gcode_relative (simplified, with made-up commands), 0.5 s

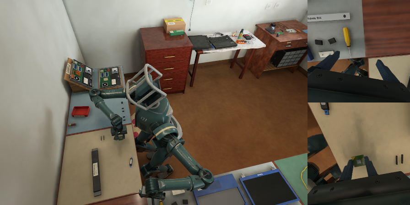R 283 -31 63, 0 1 -100, 95 -30 0, 34. L 265 459 142, -1 0 -100, 83 -56 -1, 110. Base. Camera 370 685 1228, -30 -59 -75, -89 46 0

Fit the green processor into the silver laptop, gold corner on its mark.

T1 G91 G1 X19.7 Y-143.2 Z0.3 A-0.1 B0.2 C0.5 S32.2
